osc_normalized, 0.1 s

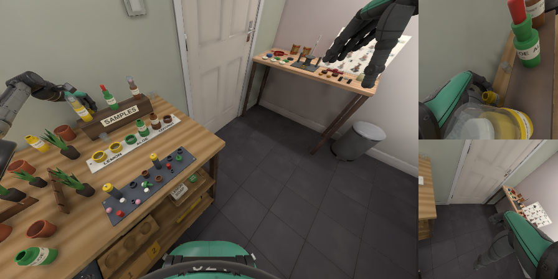R 425 -275 349, 0 -1 -100, 100 0 0, 96, tips 15 -12 123, 21 106 124, 4 106 125, -13 107 122, -28 104 102. L 652 551 58, 0 0 -100, -100 -1 0, 27, tips 15 -25 125, 24 -67 126, 6 -67 125, -10 -40 66, -22 -39 60. Base. Head 0 42. Camera 133 0 463, 66 0 -75, 0 -100 0

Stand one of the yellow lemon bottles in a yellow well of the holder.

[0.000, 0.000, 0.000, 0.000, 0.000, 0.000, -1.00, 0.000, 0.000, 0.000, 0.000, 0.000, 0.000, 0.000, 0.000, 0.000, 0.000, 0.000, 0.000, 0.000, 0.000, 0.000, 0.001, -0.001, 0.051, 0.000, 0.000, 0.000, 0.78, 0.000, -0.007, 0.001, 0.000, 0.000, 0.000, 0.000, 0.000, 0.000, 0.000, 0.000, 0.000, 0.006, 0.000, -0.008, 0.000, 0.000, 0.000, 0.000, 0.000]
